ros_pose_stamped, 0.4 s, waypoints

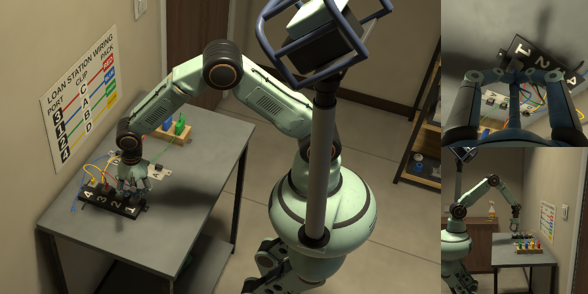R 475 203 66, -1 0 -100, 100 -1 -1, 1, tips 0 -9 132, 7 4 132, -7 4 132. Base. Camera -125 1218 1435, 22 -68 -70, -93 -36 5
pose: {position: {x: 0.4749, y: 0.2029, z: 0.0656}, orientation: {x: -0.712, y: -0.702, z: 0.004, w: 0.002}}
gripper: {position: 0.0009}
thumb: {thumb_x: 0.0000, thumb_y: -0.0089, thumb_z: 0.1317}
index: {index_x: 0.0073, index_y: 0.0042, index_z: 0.1316}
middle: {middle_x: -0.0069, middle_y: 0.0040, middle_z: 0.1316}
base: {forward: 0.0000, left: 0.0000, turn_left: 0.000}

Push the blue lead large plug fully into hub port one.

pose: {position: {x: 0.4749, y: 0.2029, z: 0.0556}, orientation: {x: -0.712, y: -0.702, z: 0.004, w: 0.002}}
gripper: {position: 0.0000}
thumb: {thumb_x: 0.0000, thumb_y: -0.0068, thumb_z: 0.1306}
index: {index_x: 0.0054, index_y: 0.0031, index_z: 0.1305}
middle: {middle_x: -0.0051, middle_y: 0.0030, middle_z: 0.1305}
